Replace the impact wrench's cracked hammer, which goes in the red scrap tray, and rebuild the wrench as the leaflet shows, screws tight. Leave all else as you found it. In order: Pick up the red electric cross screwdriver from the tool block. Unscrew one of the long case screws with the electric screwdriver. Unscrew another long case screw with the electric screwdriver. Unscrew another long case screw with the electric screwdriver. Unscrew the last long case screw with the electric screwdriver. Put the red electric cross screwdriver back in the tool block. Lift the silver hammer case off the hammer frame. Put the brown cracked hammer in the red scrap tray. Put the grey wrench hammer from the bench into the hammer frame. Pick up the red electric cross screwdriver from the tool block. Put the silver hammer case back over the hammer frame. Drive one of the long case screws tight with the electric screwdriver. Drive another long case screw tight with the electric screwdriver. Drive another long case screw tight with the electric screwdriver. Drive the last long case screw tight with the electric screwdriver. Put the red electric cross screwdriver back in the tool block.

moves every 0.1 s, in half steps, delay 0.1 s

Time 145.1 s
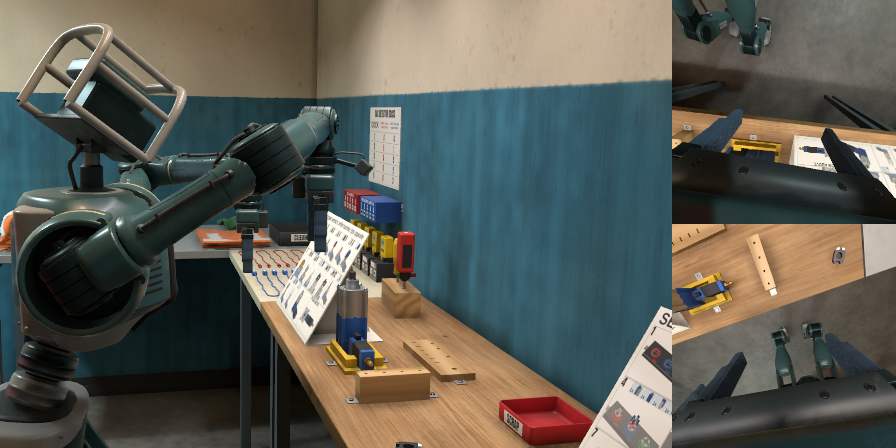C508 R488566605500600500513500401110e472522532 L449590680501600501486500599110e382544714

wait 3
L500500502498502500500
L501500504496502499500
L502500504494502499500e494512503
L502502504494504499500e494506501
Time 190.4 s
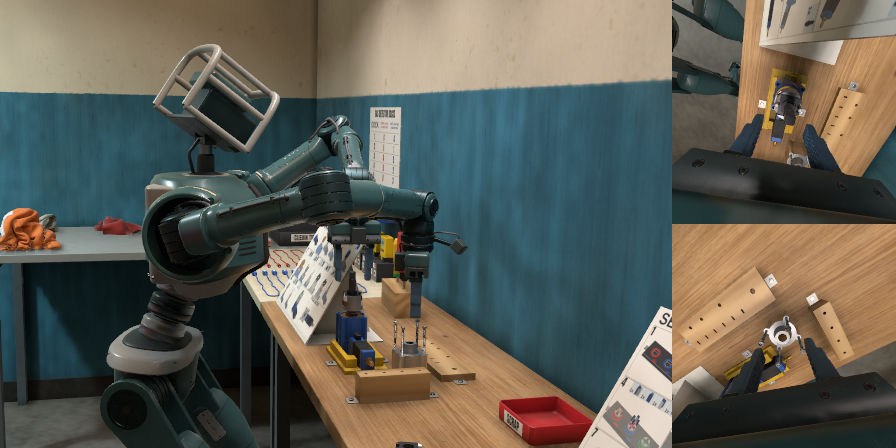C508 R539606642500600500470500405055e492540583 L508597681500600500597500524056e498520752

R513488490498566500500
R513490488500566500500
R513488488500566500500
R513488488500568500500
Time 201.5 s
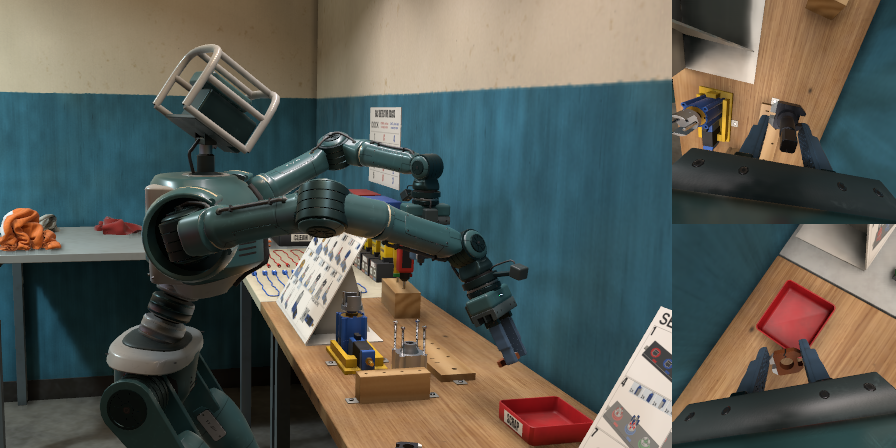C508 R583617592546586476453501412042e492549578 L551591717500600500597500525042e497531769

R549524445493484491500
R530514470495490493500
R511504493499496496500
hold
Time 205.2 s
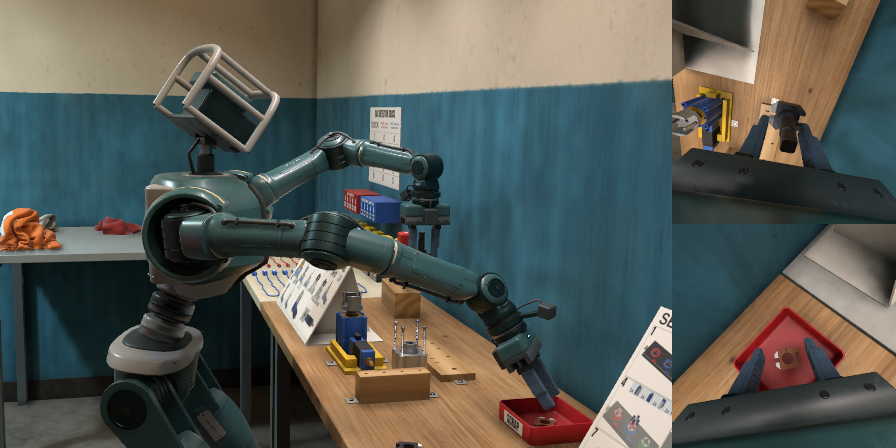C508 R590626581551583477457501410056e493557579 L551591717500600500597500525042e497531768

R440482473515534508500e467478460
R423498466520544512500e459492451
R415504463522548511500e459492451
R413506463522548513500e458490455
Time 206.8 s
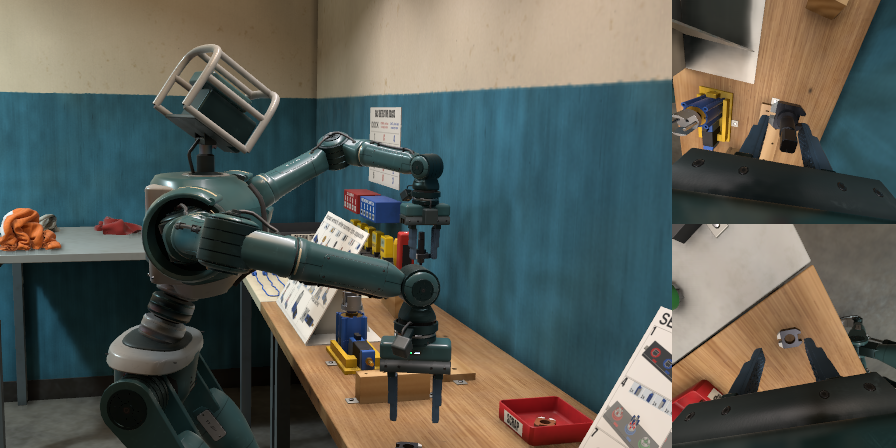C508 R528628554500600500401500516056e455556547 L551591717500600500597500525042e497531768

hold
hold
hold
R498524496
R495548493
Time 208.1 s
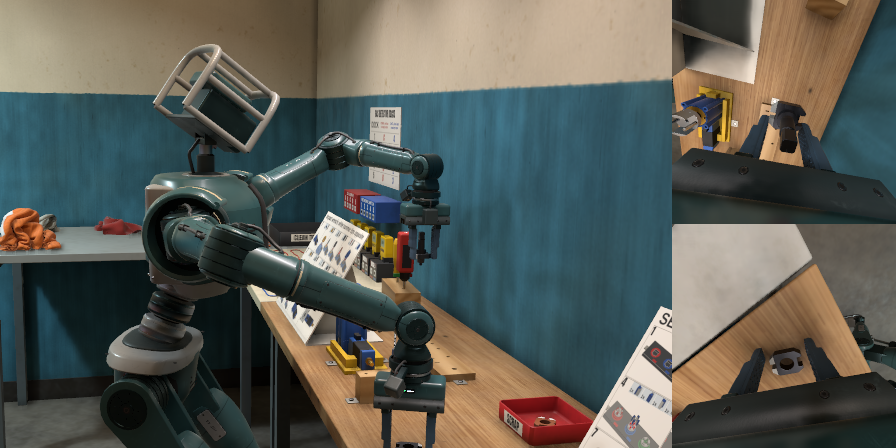C508 R527642553500600500401500516056e457560547 L551591717500600500597500525042e497531768

R500500500500502500460
R500500500500500500460
R500500500500500500460
R500500500500500500490
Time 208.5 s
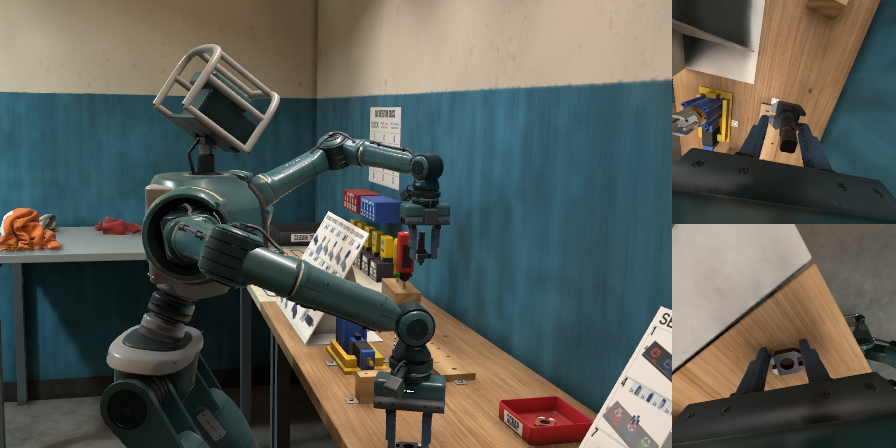C508 R527642553500600500401500516042e457560547 L551591717500600500597500525042e497531768

R500500500500500500490
R500500500500500500490
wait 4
R500478500
R499456504
R497444523500498500500
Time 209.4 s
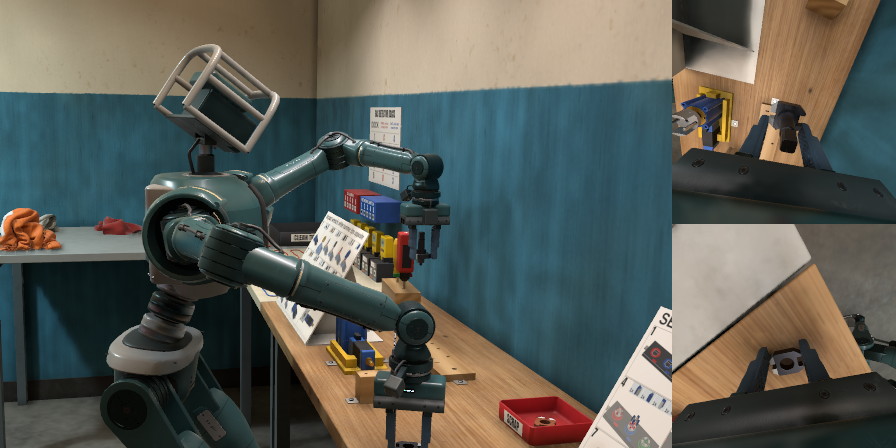C508 R527640553500600500401500516042e456559547 L551591717500600500597500525042e497531768

R494444547500494500500
R491450574500492500500
R488458594500492500500
R487464604500492500500
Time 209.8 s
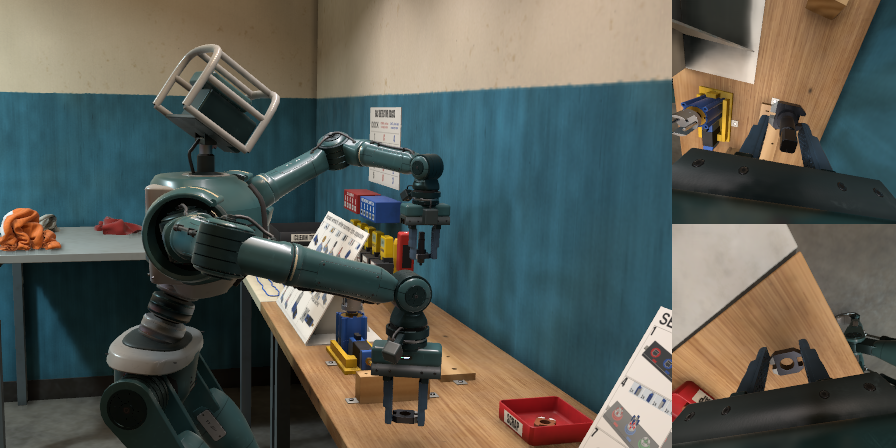C508 R525629565500600500401500512042e454556547 L551591717500600500597500525042e497531768

R487464604500490500500
R487462604500490500500e528476515
R487462604502490500500e533472518
R485464605502490502500
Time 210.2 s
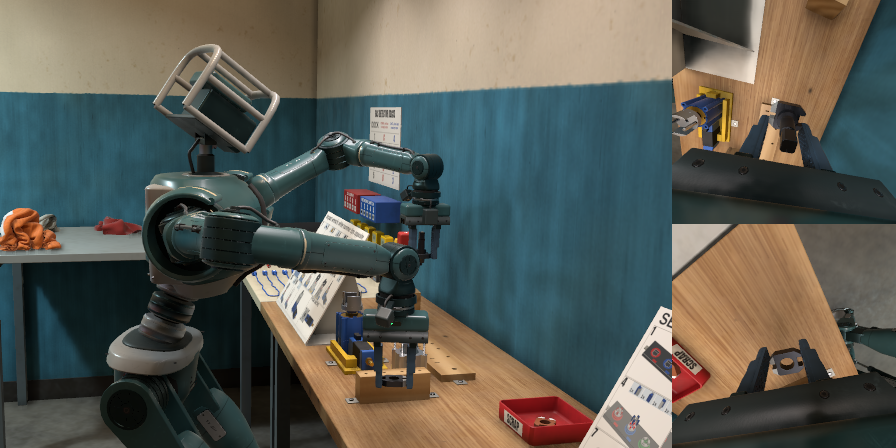C508 R522620589500600500400500505042e459552549 L551591717500600500597500525042e497531768

R485464605502490500500
R485462605500490500500
R487462604500490500500
R487462604502490500500e552464546
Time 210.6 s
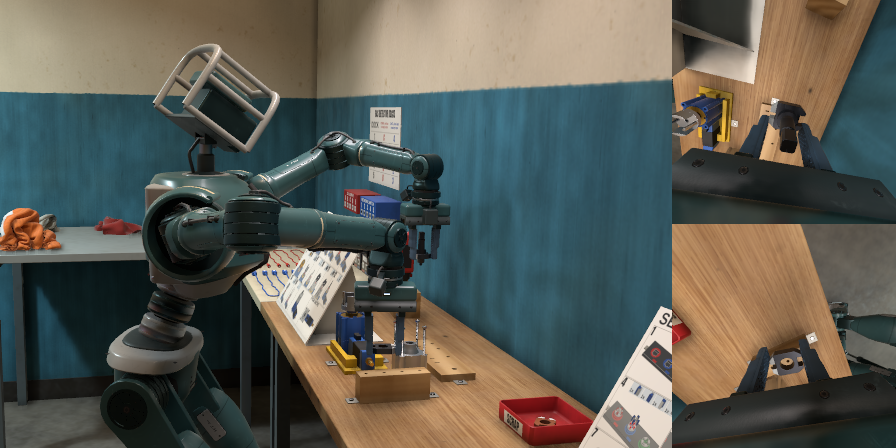C508 R519614608500600499400500498042e469547556 L551591717500600500597500525042e497531768

R487464604502490500500
R485464605500490500500
R485464605500490500500
R485468607502490500500
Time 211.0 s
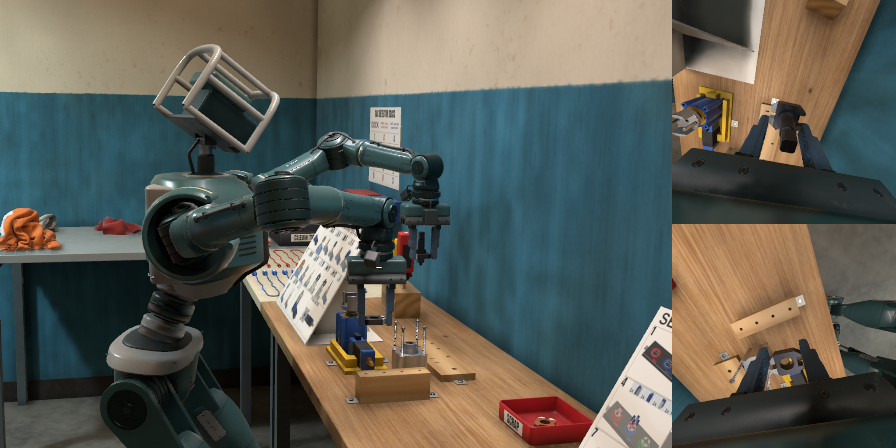C508 R515605633500600499400500490042e480539567 L551591717500600500597500525042e497531768

R486472609502490502500e550468574
R486480609502490502500
R486484609502490500500
R486490609502490500500
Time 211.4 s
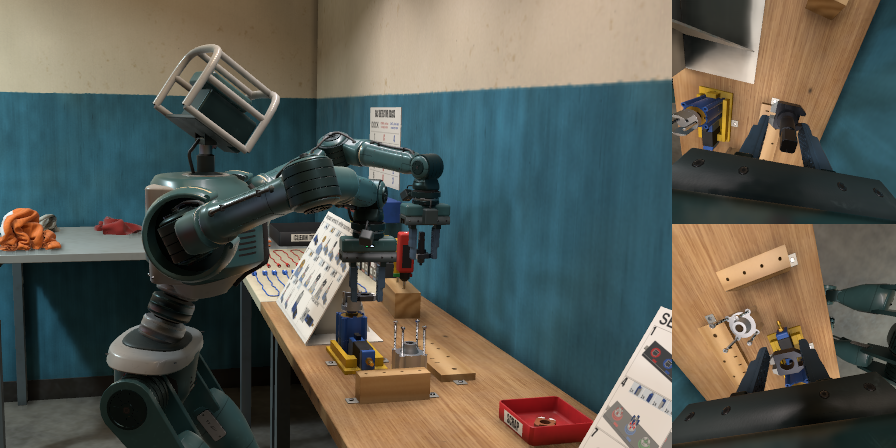C508 R512601652499600500401499484042e490534584 L551591717500600500597500525042e497531768

R486494609500492500500
R487498601500492500500
R489500584502492500500e520492574
R492500547
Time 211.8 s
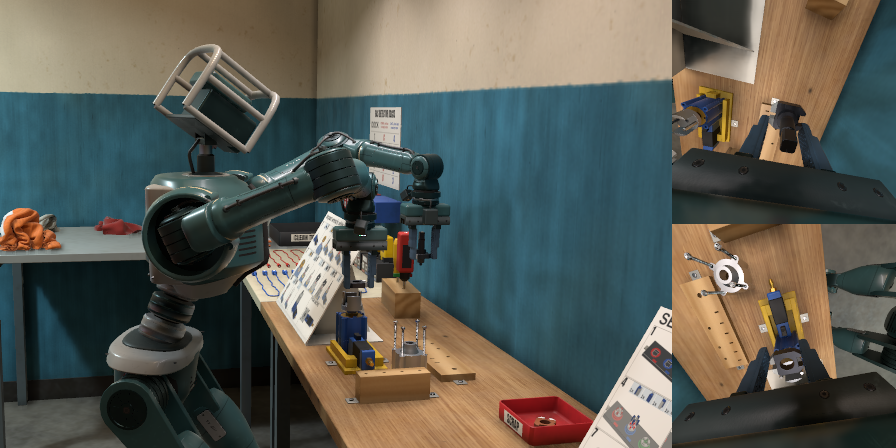C508 R509600674499600499402499478042e496532603 L551591717500600500597500525042e497531768

hold
R500500500
hold
hold
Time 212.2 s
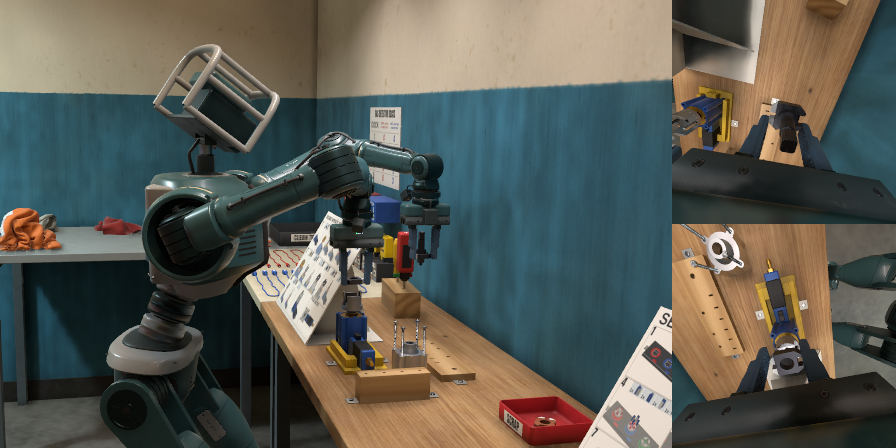C508 R508600678500600500403500477042e497532604 L551591717500600500597500525042e497531768

R497510510
R497518521
R496522519
R499520508
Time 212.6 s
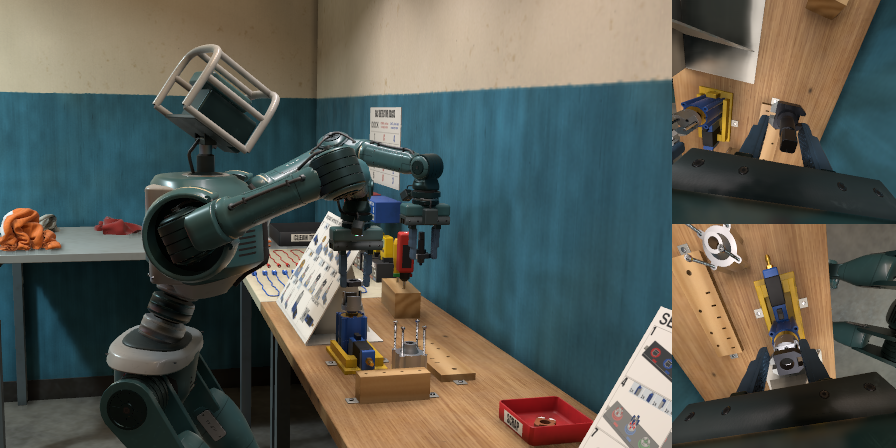C508 R508603681499600500403499477042e498533607 L551591717500600500597500525042e497531768

R500518500
R500518500
R500518500
R500516500
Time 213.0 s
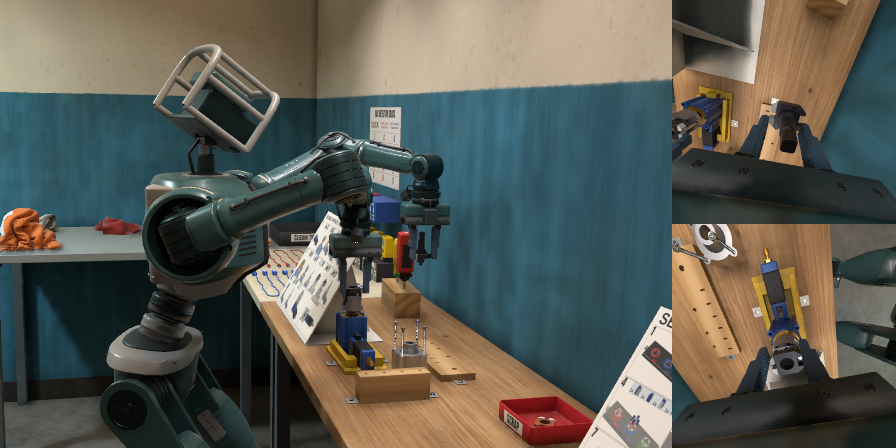C508 R508607681500600500403500477042e499535608 L551591717500600500597500525042e497531768

R500510500
hold
hold
hold
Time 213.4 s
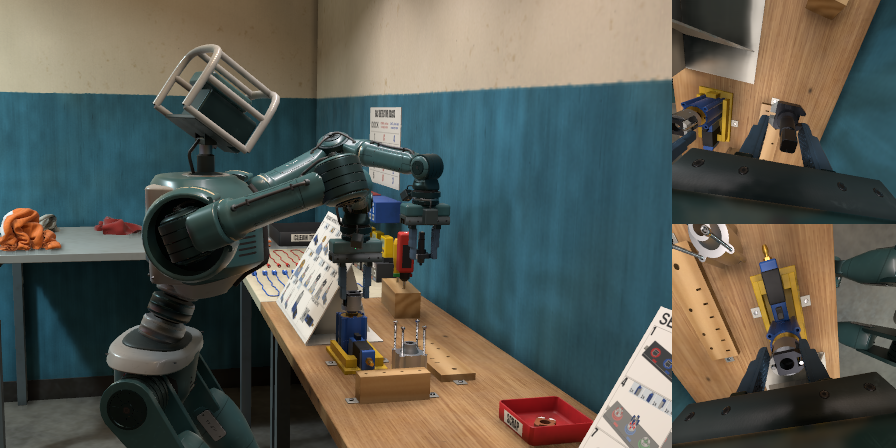C508 R508609681500600500403500477042e499536608 L551591717500600500597500525042e497531768

R500508500
R500516500
R498522500
R500520500500500500514
R500514500
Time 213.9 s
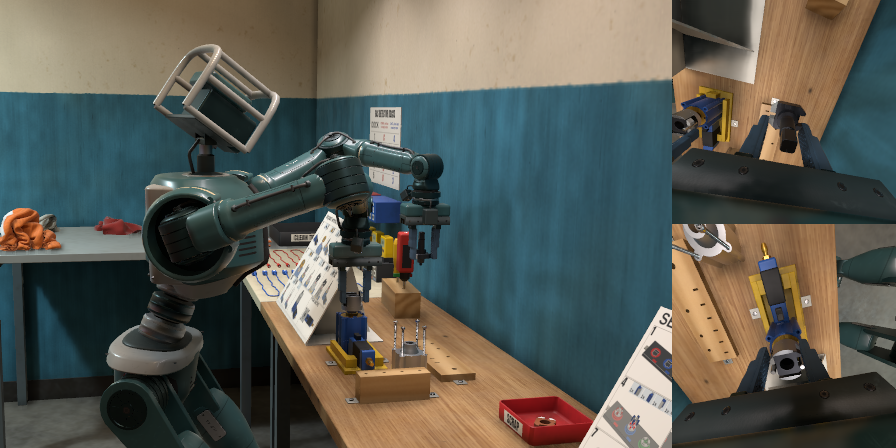C508 R508612681500600500403500477042e500538609 L551591717500600500597500525042e497531768

hold
hold
hold
hold
R500482500
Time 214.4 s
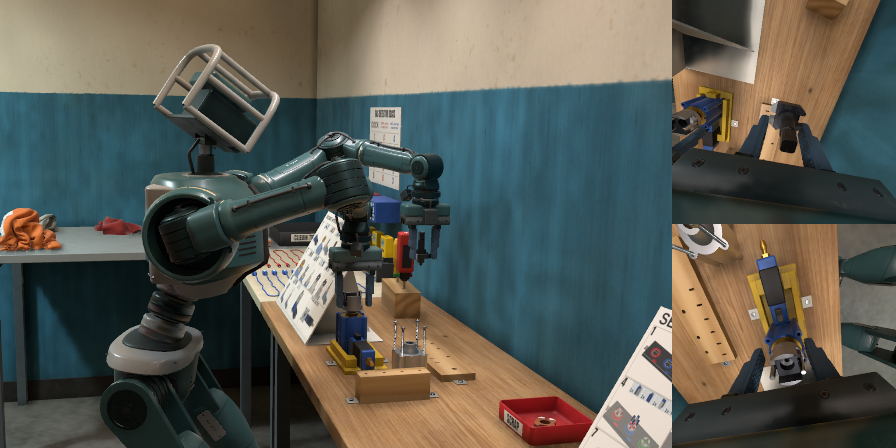C508 R508613681500600500403500477056e500538609 L551591717500600500597500525042e497531768

R500464500
R500456500
R502458498500496500520
R508462487500484500500
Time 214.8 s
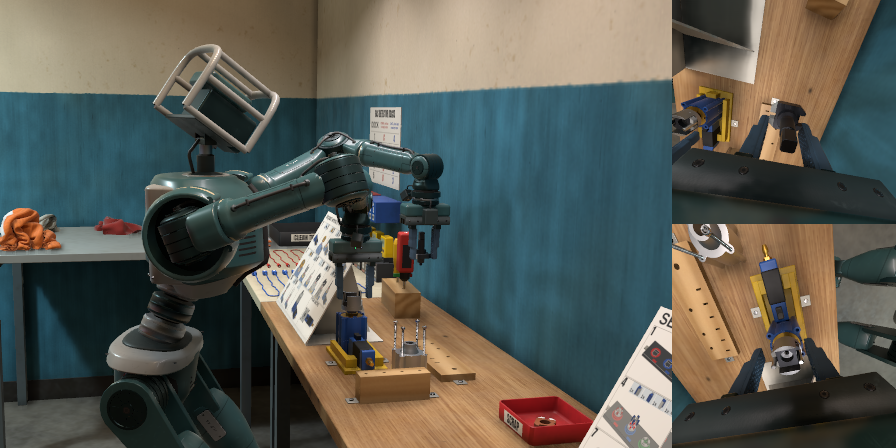C508 R508606681500600500403500477056e498535608 L551591717500600500597500525042e497531768

R519470473500470500500
R529488460500454500500
R536504451500440500500
R540510447500434500500e496522456
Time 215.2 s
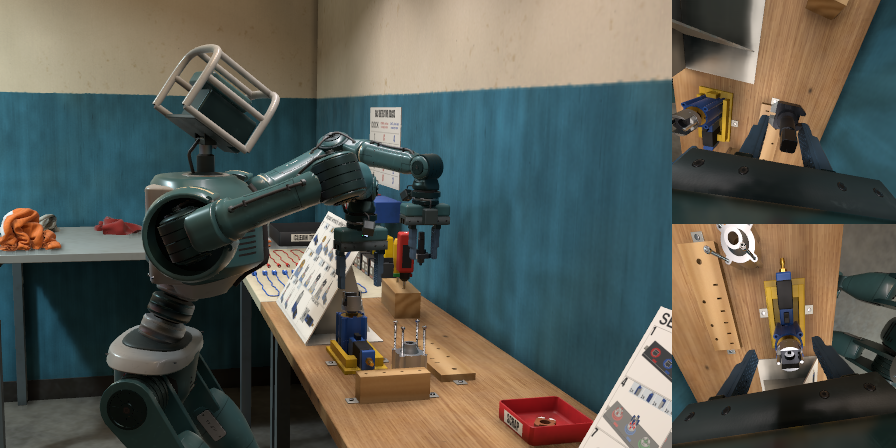C508 R512602675500600500412500453076e498537600 L551591717500600500597500525042e497531769

R541512444500434498500 L498498496
R541512444500434498500 L480502482
R541512444498432500500 L459504463
R541510442498432500500 L439506447
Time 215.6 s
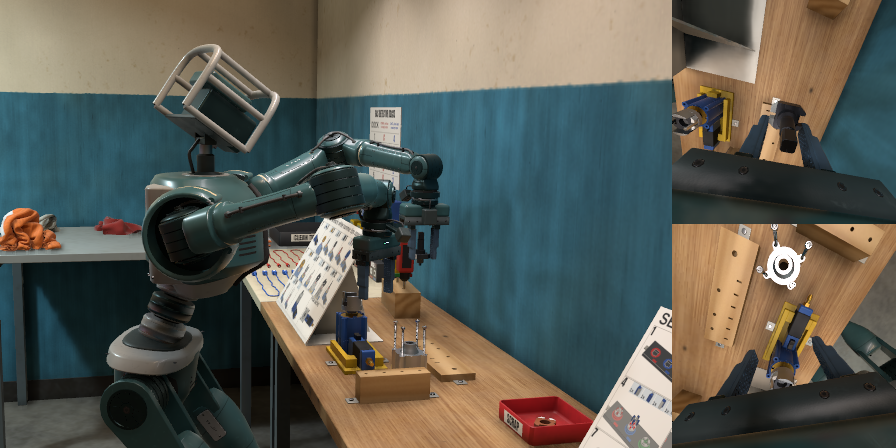C508 R521604664500600501444500417076e497542592 L548591715500600500597500525042e497530768

R539510445500432500500 L430506438e496482486
R539510445500432498500 L425508435e497478480
R539512445500432500500 L425508435e501480476
R540512447500434500500 L423508435e504482469
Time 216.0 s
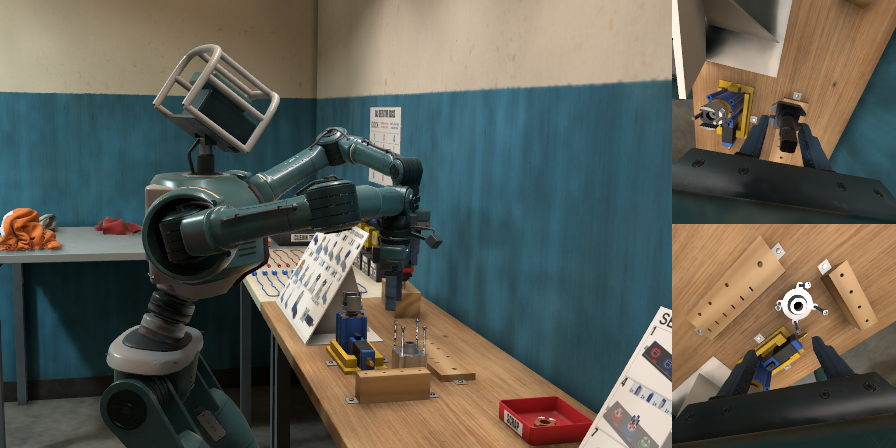C508 R530606652500600500490500401076e495547584 L534593701500600500597500525042e497526764

R536510451498442500500 L425508435500502500500e503480463
R522504469498464498500 L425508435e505480459
R507502489500486498500 L425508437e504482455
L434506444e504484455
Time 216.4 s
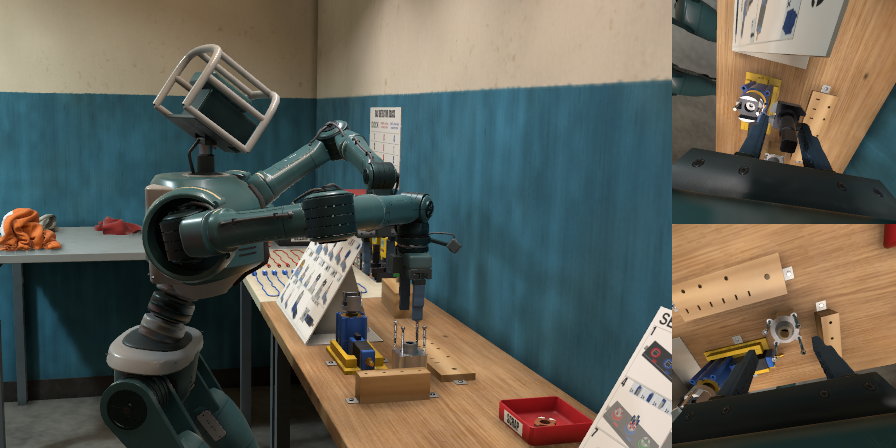C508 R536608644500600500523500403076e494549582 L518595688501600501597499524042e498522756

R500500500500500500500 L448506454e503486461
L470502474
L489500491
hold
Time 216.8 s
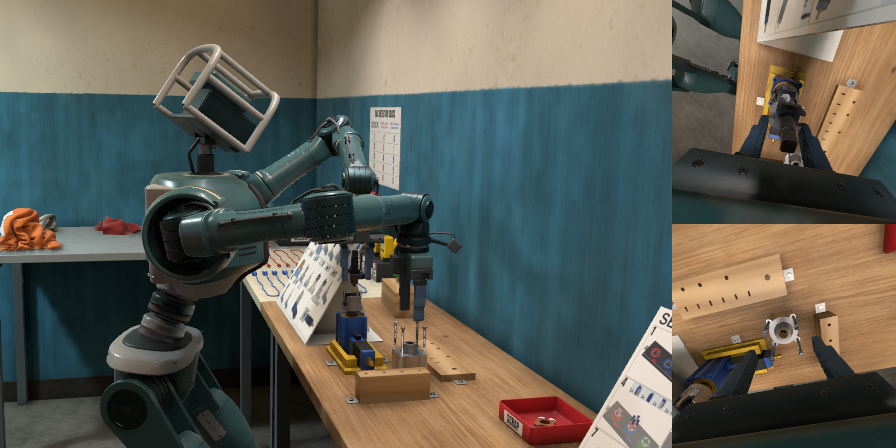C508 R536608644500600500524500403076e494549582 L509596679501600500597499524042e498520750

hold
hold
L499514504
L497528510500502500500
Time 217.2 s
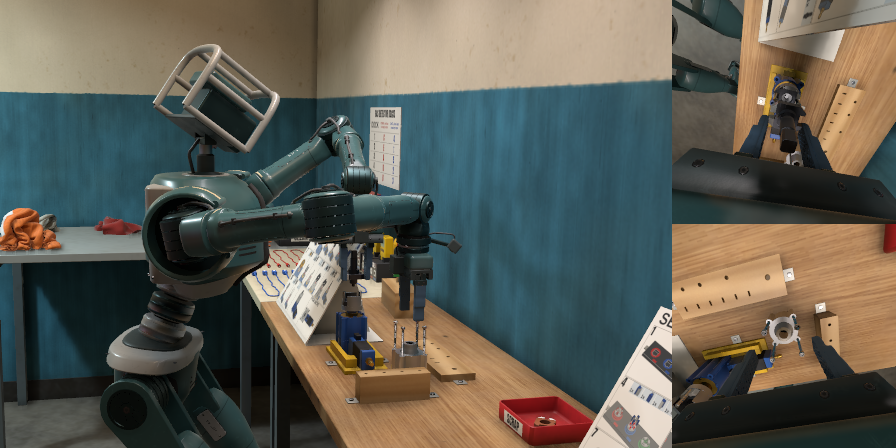C508 R536608644500600500524500403076e494549582 L509597680500600500597500524042e499521750

L497532510
L499526506
L498522502
L500518500
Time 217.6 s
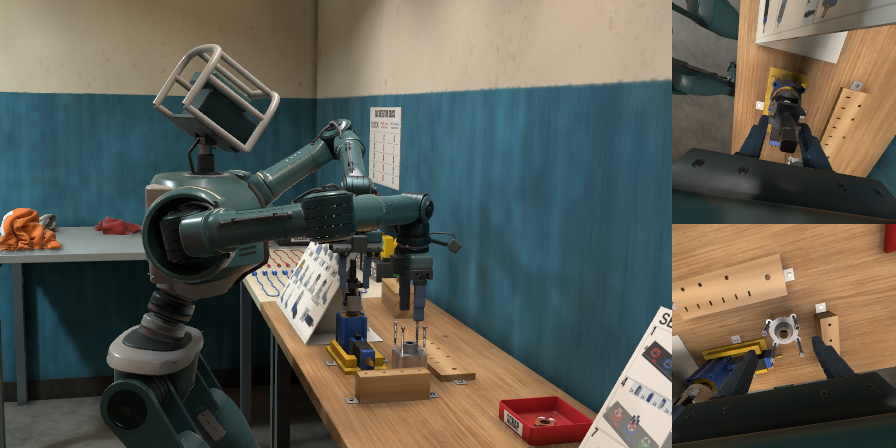C508 R536608644500600500524500403076e494549582 L509603681500600500597500523042e500523751

L500516500
L500516500e501502496
L498518500e501502496
L498516500e503504496
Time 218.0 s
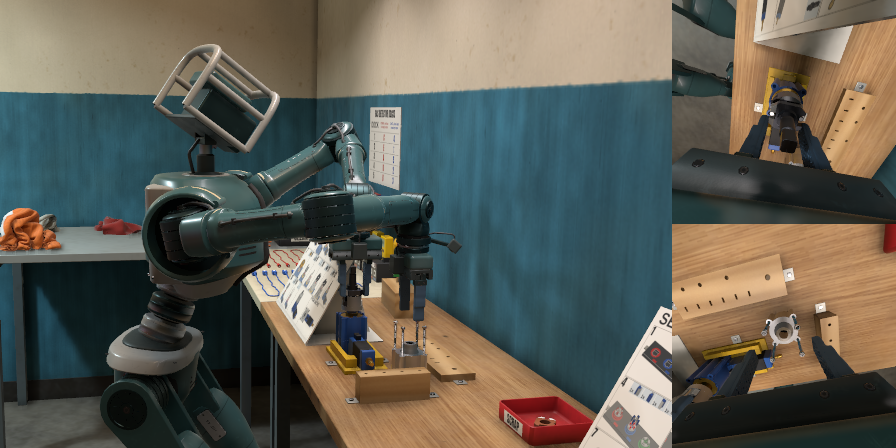C508 R536608644500600500524500403076e494549582 L509607681500600500597500523042e501524750

Le504504499
L500502500
hold
hold
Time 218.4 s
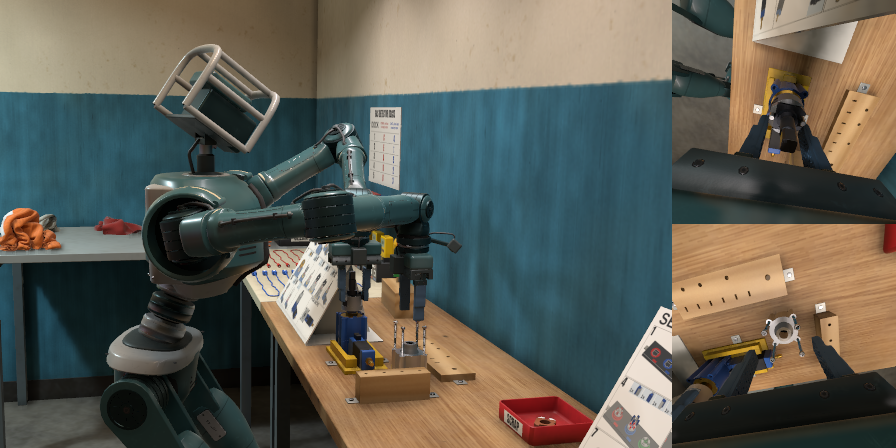C508 R536608644500600500524500403076e494549582 L509609681500600500597500523042e502525750

L500500500
L500504500500502500514
hold
hold
hold
